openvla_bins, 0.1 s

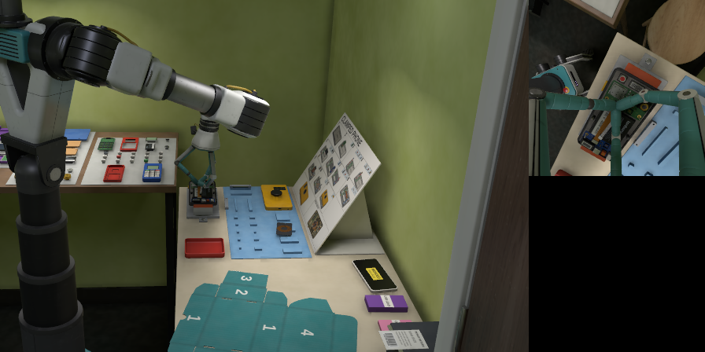R -205 46 2021, -19 91 36, 98 15 15, 0, tips 0 -6 167, 5 2 166, -5 2 165. Base. Camera 1677, 4 -92 -39

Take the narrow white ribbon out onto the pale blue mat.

129 119 124 128 128 128 0 128 128 128 128 128 128 128 128 128 128 128 128
